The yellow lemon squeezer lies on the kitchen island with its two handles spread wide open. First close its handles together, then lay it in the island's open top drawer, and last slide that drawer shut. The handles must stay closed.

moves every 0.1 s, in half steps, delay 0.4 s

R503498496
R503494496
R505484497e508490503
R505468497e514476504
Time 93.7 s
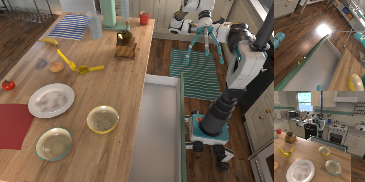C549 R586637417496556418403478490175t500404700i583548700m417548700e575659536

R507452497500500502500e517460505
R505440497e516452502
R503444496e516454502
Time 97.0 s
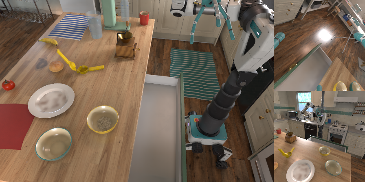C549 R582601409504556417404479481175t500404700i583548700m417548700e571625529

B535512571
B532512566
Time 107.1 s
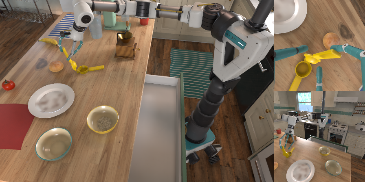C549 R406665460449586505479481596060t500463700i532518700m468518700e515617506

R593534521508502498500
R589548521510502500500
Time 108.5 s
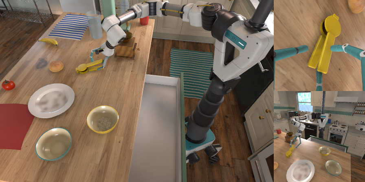C549 R443693470450584519482468593061t500463700i532518700m468518700e530625529

R518500503
R520488503
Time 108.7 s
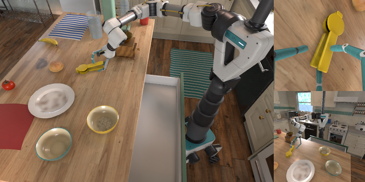C549 R444696471450584519482468593061t500463700i532518700m468518700e531626530

R520474503
R518460501
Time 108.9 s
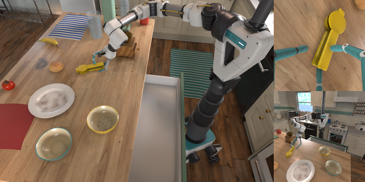C549 R445697471450584519482468593061t500463700i532518700m468518700e531626530

R514452502
R510456500
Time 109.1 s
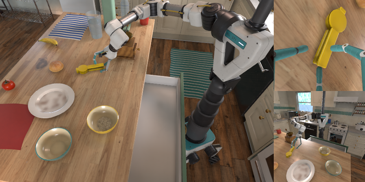C549 R446697472450584519482468593061t500463700i532518700m468518700e532626531

R508466500
hold
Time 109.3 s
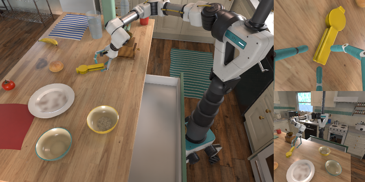C549 R448695472450584519482468593061t500463700i532518700m468518700e533625532

hold
hold
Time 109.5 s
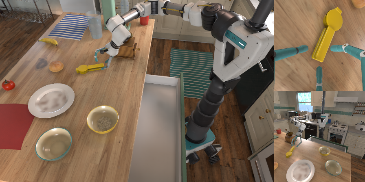C549 R449691472450584519482468593061t500463700i532518700m468518700e533624533

hold
hold
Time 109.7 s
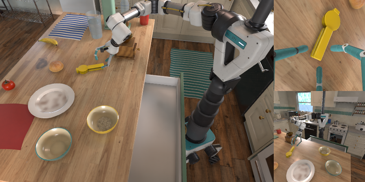C549 R449689472450585519482468593061t500463700i532518700m468518700e534623533

R494494498500502498500t500498500i502501500m498501500
R484492497500502494500t500492500i507504500m493504500
R464490493500502490500t500487500i512507500m489507500
R446492492500502484500t500484500i514508500m486508500
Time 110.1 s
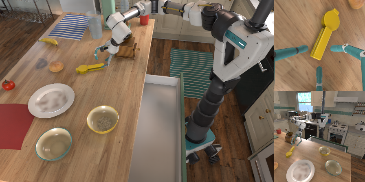C549 R449688472450585519482468593061t500463700i532518700m468518700e534623533

R426492490499502478500t500487500i512507500m488507500
R410492489499502474500
